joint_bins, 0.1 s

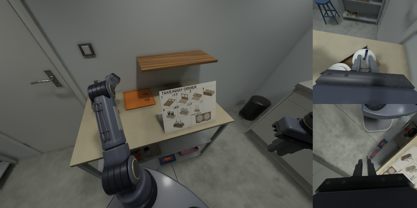R joints -10 -1 6 92 -19 95 16, 356 -233 318, 0 0 -100, 0 100 0, 14. L joints 41 44 -6 52 -56 83 -70, 338 723 110, -55 44 -71, 63 78 0, 22. Torso joints 428. Base. Camera 43 42 665, 62 35 -70, 49 -87 0

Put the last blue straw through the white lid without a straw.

128 128 128 128 128 128 128 33 128 128 128 128 128 128 128 52 128 128 128 128
